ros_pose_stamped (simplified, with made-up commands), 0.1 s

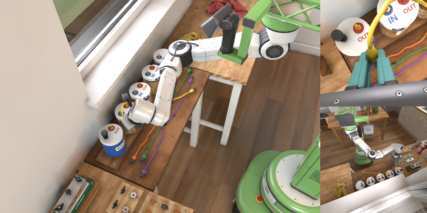R 695 520 1044, 50 -7 -86, -18 -98 -3, 18. Base. Camera 136 978 2041, 39 -48 -78, -81 -59 -5
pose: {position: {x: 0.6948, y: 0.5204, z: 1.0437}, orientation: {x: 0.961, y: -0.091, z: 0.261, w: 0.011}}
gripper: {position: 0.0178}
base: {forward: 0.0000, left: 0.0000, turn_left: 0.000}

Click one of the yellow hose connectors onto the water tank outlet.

pose: {position: {x: 0.7144, y: 0.5242, z: 1.0403}, orientation: {x: 0.932, y: -0.038, z: 0.361, w: 0.001}}
gripper: {position: 0.0004}
base: {forward: 0.0001, left: 0.0000, turn_left: 0.000}
